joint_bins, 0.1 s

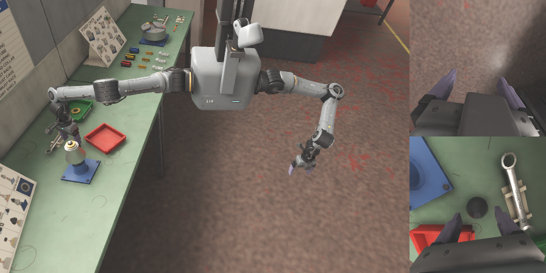R joints 114 49 101 79 64 20 -14, 135 -779 956, 0 -1 -100, -46 -89 0, 73. L joints -10 81 -11 119 -75 -18 116, 298 444 843, 0 0 -100, 0 -100 0, 94. Torso joints 425. Base. Camera 1147 -259 2043, -68 12 -72, 9 99 8

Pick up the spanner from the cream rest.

135 128 125 128 126 132 148 108 128 128 128 128 128 128 128 255 128 128 128 128
